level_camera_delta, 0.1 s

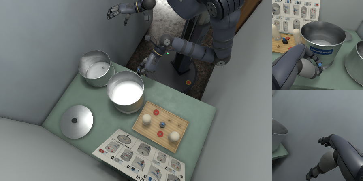R -168 789 757, -64 77 -8, -76 -64 -10, 96, tips 15 -12 123, 21 106 124, 4 106 125, -13 107 122, -28 104 102. L -35 848 442, -65 76 7, 9 -1 100, 1, tips 15 -35 124, 16 -56 126, 7 -45 63, -10 -43 56, -22 -42 51. Base. Camera 995, -6 94 34, 100 6 0

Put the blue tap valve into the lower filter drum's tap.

R500500500t500500500 L501510500503500502499t502486495i502514494m500500500r500500500l501501500 B500500500
